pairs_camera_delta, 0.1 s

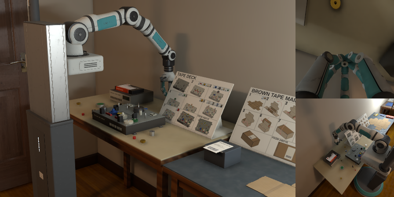R 131 -29 2383, 0 96 26, -14 -26 96, 11, tips 0 -13 146, 12 -5 146, 8 11 147, -7 11 146, -12 -4 146. Base. Camera 1484, 0 -96 -26

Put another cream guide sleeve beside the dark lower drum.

position x=-7 y=-17 z=-10 rotation rx=-0.1 ry=+0.0 rz=+0.1 grip=-11 thumb thumb_x=+0 thumb_y=+8 thumb_z=-4 index index_x=-11 index_y=+4 index_z=-6 middle middle_x=-7 middle_y=-11 middle_z=-7 ring ring_x=+7 ring_y=-10 ring_z=-7 little little_x=+13 little_y=+5 little_z=-7
